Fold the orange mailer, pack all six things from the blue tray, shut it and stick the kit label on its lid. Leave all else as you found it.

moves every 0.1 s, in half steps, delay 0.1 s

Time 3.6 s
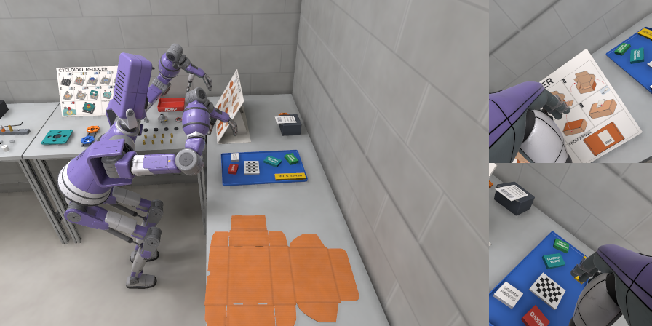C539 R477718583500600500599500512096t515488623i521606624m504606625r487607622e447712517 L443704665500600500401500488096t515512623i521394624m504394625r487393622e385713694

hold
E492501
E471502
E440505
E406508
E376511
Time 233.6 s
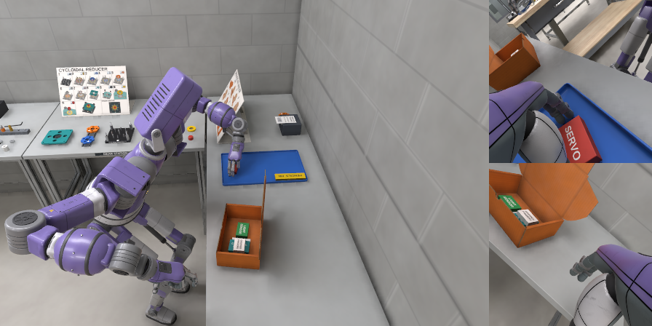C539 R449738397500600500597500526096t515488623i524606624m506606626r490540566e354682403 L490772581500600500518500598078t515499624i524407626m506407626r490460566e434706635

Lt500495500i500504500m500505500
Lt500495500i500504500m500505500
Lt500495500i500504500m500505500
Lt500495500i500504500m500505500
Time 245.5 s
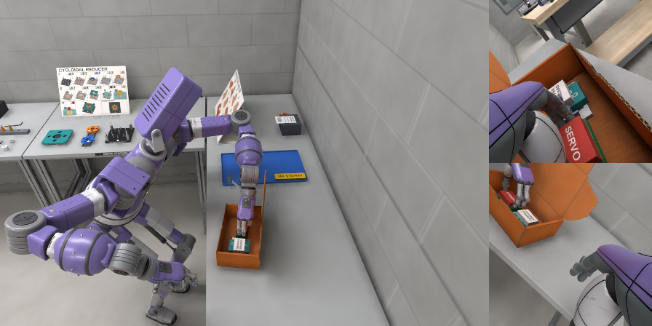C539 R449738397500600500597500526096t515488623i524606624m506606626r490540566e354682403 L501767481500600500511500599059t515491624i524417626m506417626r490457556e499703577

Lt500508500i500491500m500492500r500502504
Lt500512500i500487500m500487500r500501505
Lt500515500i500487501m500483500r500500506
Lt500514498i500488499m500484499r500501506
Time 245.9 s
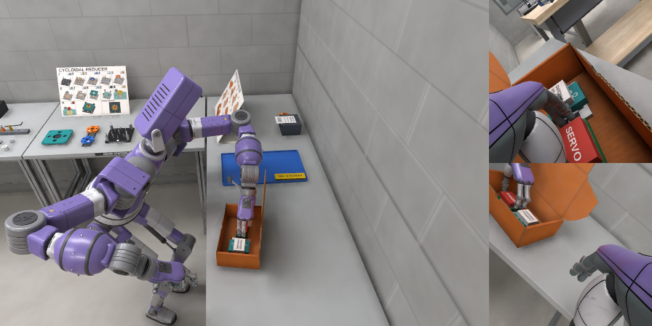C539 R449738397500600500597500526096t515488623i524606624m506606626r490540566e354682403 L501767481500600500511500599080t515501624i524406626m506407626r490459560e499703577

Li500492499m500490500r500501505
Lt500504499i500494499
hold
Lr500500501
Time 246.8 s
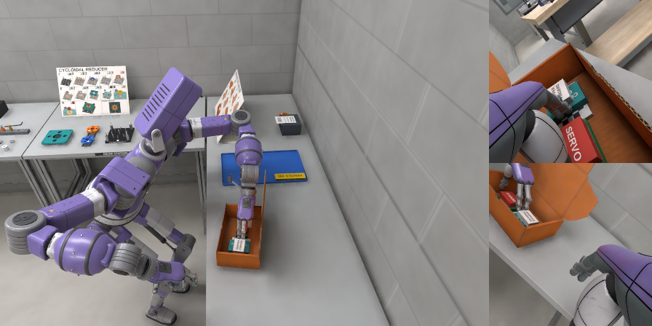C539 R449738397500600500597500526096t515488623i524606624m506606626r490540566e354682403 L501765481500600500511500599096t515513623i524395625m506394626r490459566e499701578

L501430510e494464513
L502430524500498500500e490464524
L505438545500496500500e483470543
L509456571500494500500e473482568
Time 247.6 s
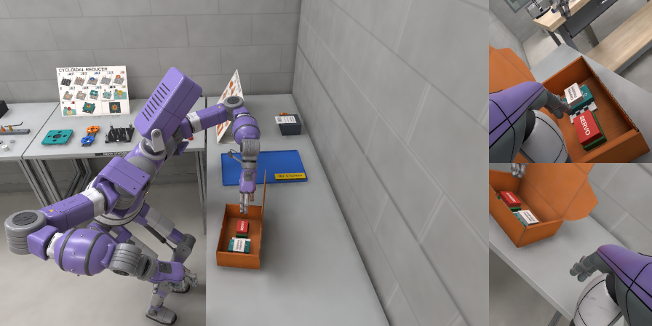C539 R449739397500600500597500526096t515488623i524606624m506606626r490540566e354682403 L505747505501600499503501600096t515512623i524395625m506394626r490459566e486695604

L534504614502490501500e438516575
L550508607502490501500e445518560
L562512598502490501500e458516542
L572514597502488501500e468512530
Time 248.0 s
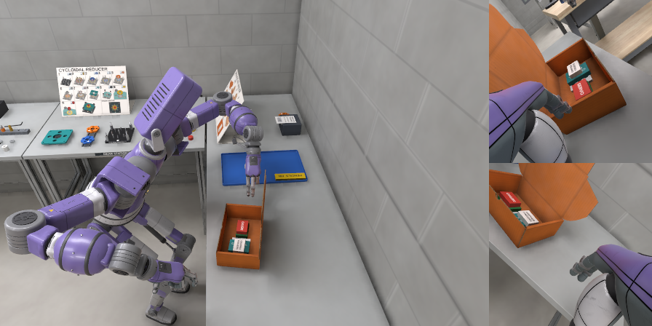C539 R449738397500600500597500526096t515488623i524606624m506606626r490540566e354682403 L513748529500600499495501600096t515512623i524396625m506394626r490459566e475699617

L575516592500488500500e480508518
L581516594500490500500e490506508
L585516599503488499500
L584514598503488499500
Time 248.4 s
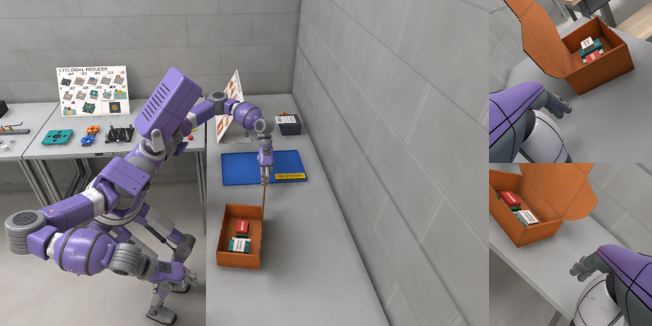C539 R449738397500600500597500526096t515488623i524606624m506606626r490540566e354682403 L529751548500600499488501599096t515512623i524396625m506394626r490459566e472701619

L582516596501488498500
L579516593500490500500
L579514590500490500500
L573514584503490499500e533504469
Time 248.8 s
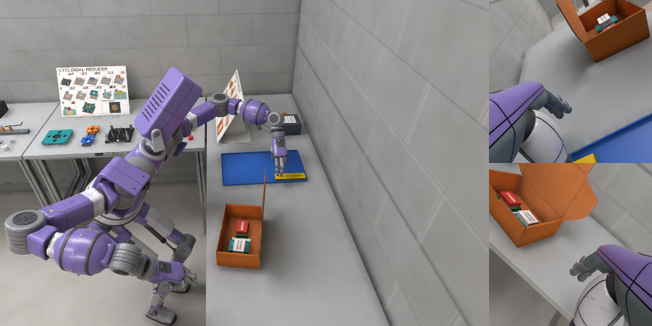C539 R449738397500600500597500526096t515488623i524606624m506606626r490540566e354682404 L545754568499600499480501598096t515512623i524396625m506394626r490459566e476703616

L566512575503490499500e534500462
L546508551503492499500
L521504522
hold
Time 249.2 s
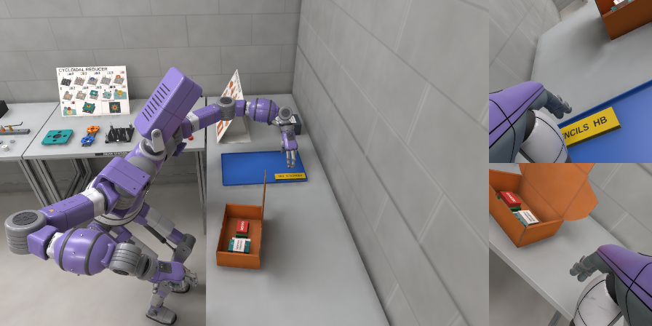C539 R449738397500600500597500526096t515488623i524606624m506606626r490540566e354682403 L557756582499600499474501597096t515512623i524396625m506394626r490459566e482703610

L501500498501500498500
hold
hold
hold
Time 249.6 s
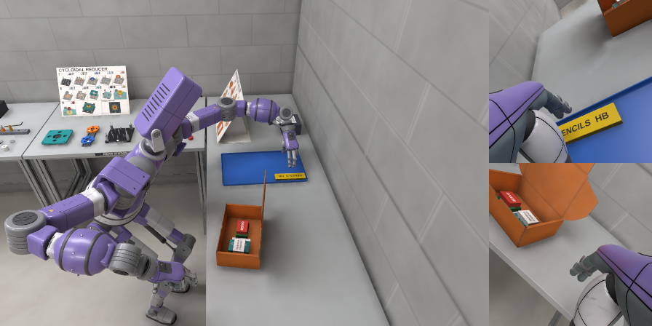C539 R449738397500600500597500526096t515488623i524606624m506606626r490540566e354682403 L557757582500600500474500597096t515512623i524396625m506394626r490459566e482703610

hold
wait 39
L500522500
L498544499
L498552499
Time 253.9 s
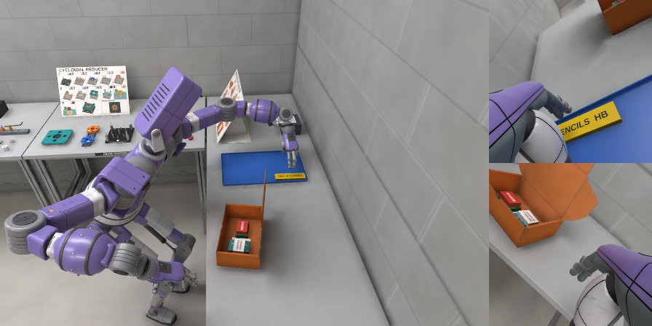C539 R449738397500600500597500526096t515488623i524606624m506606626r490540566e354682403 L557761581500600500474500597096t515512623i524396625m506394626r490459566e482705610

L501544498
L501536498
L500528500
L500518504
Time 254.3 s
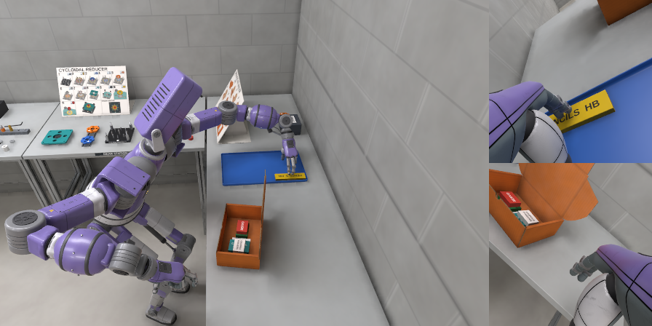C539 R449738397500600500597500526096t515488623i524606624m506606626r490540566e354682403 L557769581500600500474500597096t515512623i524396625m506394626r490459566e482709609

L498510511
L496506518
L494504525
L495504527
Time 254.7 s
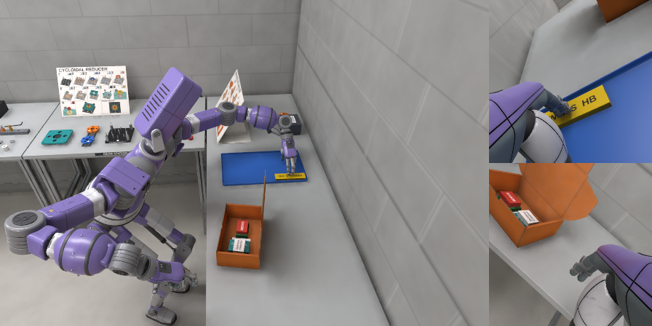C539 R449738397500600500597500526096t515488623i524606624m506606626r490540566e354682403 L556769584500600499474501597096t515512623i524396625m507391625r490459566e482709610

L495504523m499504500
hold
L499502506m500505501
hold
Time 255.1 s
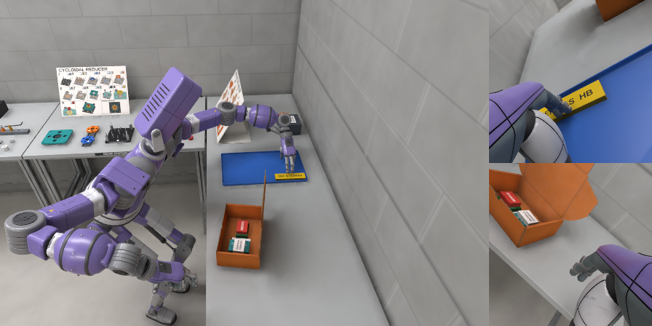C539 R449738397500600500597500526096t515488623i524606624m506606626r490540566e354682403 L556769587500600499474501597096t515513623i524396625m506392624r490459566e481709610

Lm500504501
Lm500504501
hold
L499502502t500497501i500503501m500506501
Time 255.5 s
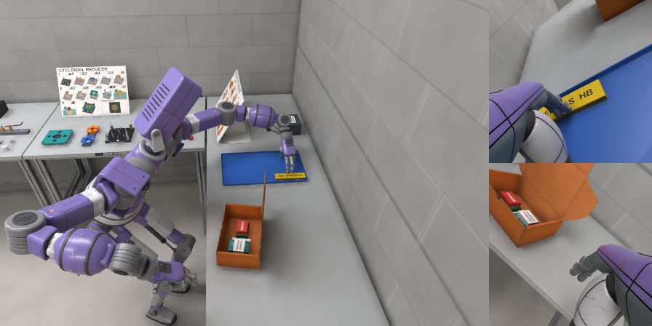C539 R449738397500600500597500526096t515488623i524606624m506606626r490540566e354682403 L556769587500600499474501597096t515513623i524396625m506393625r490459566e481709610

L501490498503502499500t500492502i500509501m500510501
L502476492501504498500t500488501i500512500m500513500
L504470479501510494500t500489501i500510500m500511500e503478499
L507472465502514492500t500490500i500509500m500511500e503482495
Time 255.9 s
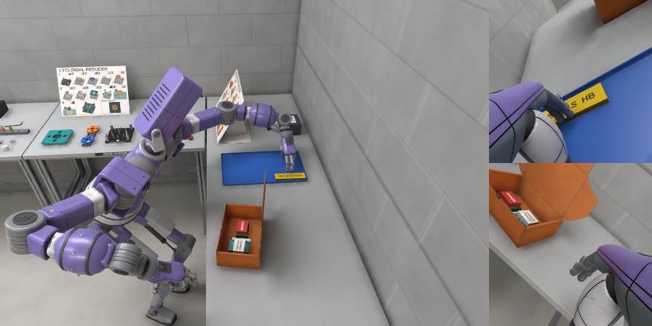C539 R449738397500600500597500526096t515488623i524606624m506606626r490540566e354682403 L556766585502600500477501597080t515501625i524408626m506406625r490459566e481707610

L510478452503518488500t500491500i500504500m500505500e507486492
L511484448501522487500t500496500i500503500m500505500e509494489
L508484451501520487500t500497500i500502500m500503500e511494490
L507488462502516489500i500499500m500501500
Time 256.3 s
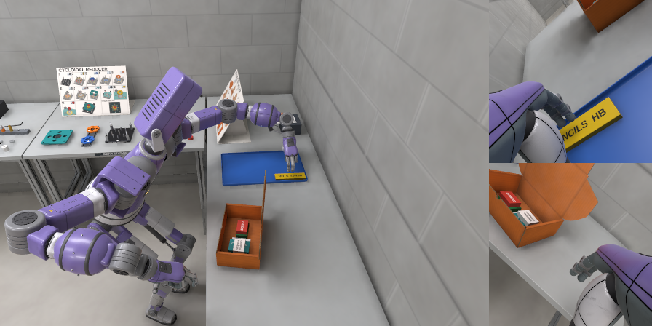C539 R449738397500600500597500526096t515488623i524606624m506606626r490540566e354682403 L559762575511599500491501600067t515494625i524413626m506413625r490459566e483705608

L504492479t500493500i500503500m500503500r500500499
L502498492t500498500i500502500m500501500r500501500
Lt501496500m500504500r500500499
Lt500502500m501500500r500500501
